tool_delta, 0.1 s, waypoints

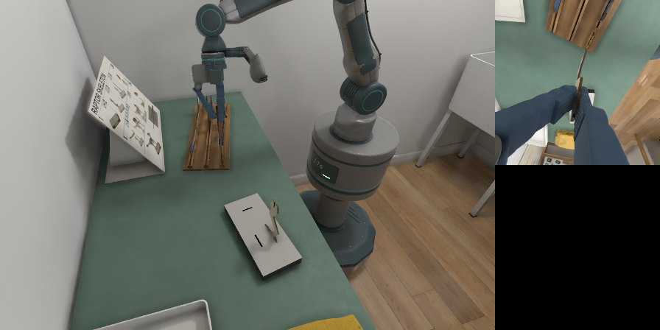R -84 431 694, 4 95 -31, 98 2 19, 3. Camera 649, 0 66 75, 100 0 0

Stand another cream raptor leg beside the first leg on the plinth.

R433516533497499492497
